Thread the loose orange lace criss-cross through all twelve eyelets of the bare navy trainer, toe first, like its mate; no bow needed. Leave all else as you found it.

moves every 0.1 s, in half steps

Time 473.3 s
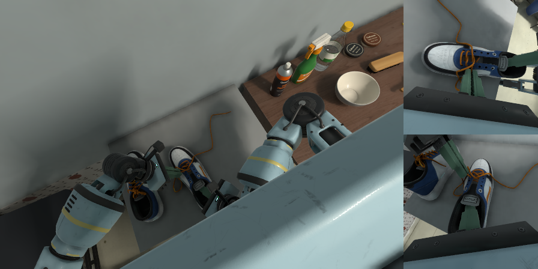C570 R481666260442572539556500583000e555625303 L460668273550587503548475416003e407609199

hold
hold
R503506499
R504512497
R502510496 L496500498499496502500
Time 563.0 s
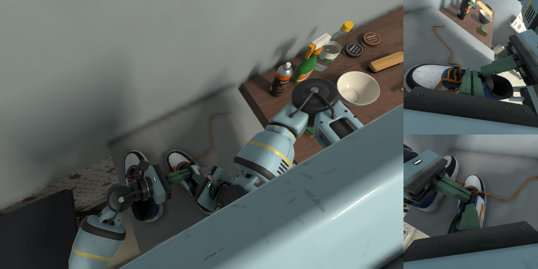C570 R476661269441571539556500583000e557616307 L470664273580550534553469421002e404630180

L504504502
L504502502
L504500502
L503498504
L503496504
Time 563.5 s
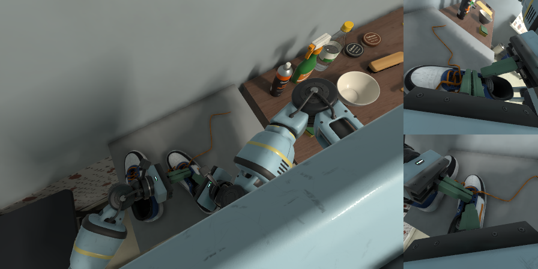C570 R476661269441571539556500583000e557616307 L470664273580550534553469421002e404631181

hold
hold
hold
R504492497
R506478496497500496516
R521466499495508493500
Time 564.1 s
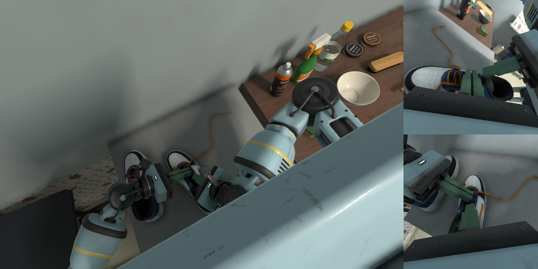C570 R476659268442572538556500583005e557615307 L471664274580550534553469421002e404630181

R537466506492516489500
R548476516490524488500 L500498504
R554488526489528487500e521486507 L501496507
R551496536489532490500e528490507 L500492509
R545500543492536494500e530498507 L500492509
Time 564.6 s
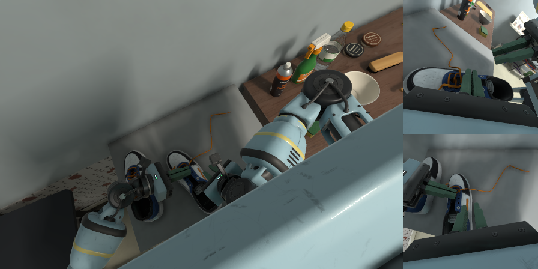C570 R489653274458580543573501569016e562611309 L470663275580550534553469421002e404630182

R541504551493538496500e535504507 L498492508
R540506557493538496500e539502507 L498494508
R533508562493536496500
R523506568495536497500
R518508570495536497500
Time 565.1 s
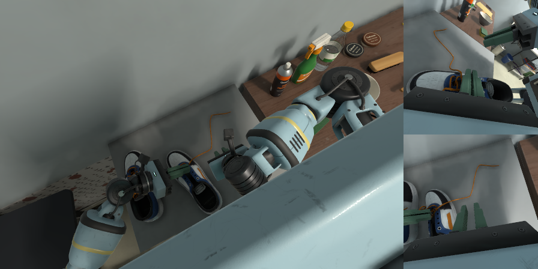C570 R498655289477584548592502540016e572611310 L470661276580550534553469421002e405629184

R514508568493536496500
R513508567493536496500
R510506564495536497500
R508508558495536497500e497494501
R506508550495536497500e490484502
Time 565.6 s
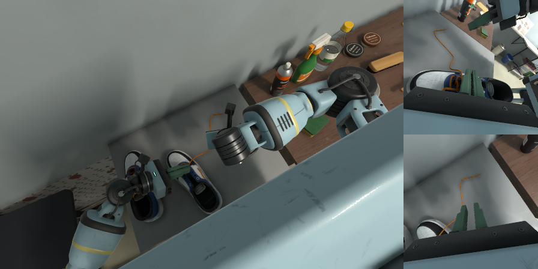C570 R501656305494588548599501511016e575611310 L470662276580550534553469421002e405630184

R505508543496536498500e487480503
R504508540497538501500e487488500
R503510538497538501500e485498499
R501510537499536502500e485494499
R502514535499536502500e484488501
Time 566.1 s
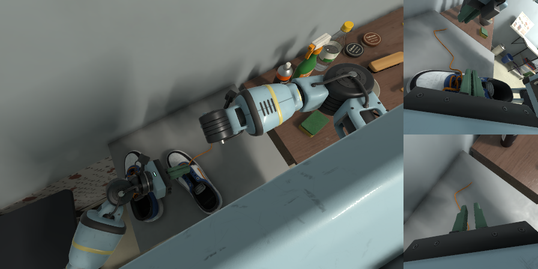C570 R502659318512589543596500473016e571609311 L470662276580550534553469421002e405630184

R502512535499536502500e483492498
R501514532497536501500e481504497
R501516532499538502500
R501522530499538502500 L500502500
R499518529499536502500
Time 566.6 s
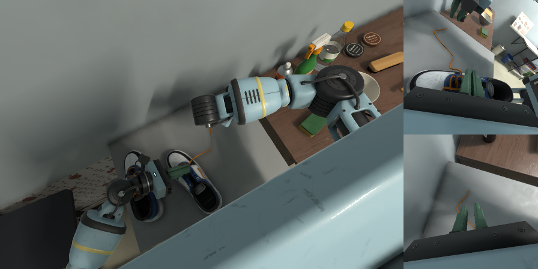C570 R502663326525590536581501442016e566609310 L470662276580550534553469421002e405630184

R498520526498536499500
R498522526498536499500
R496524525499536502500
R495528522499536502500
R493534519499536502500
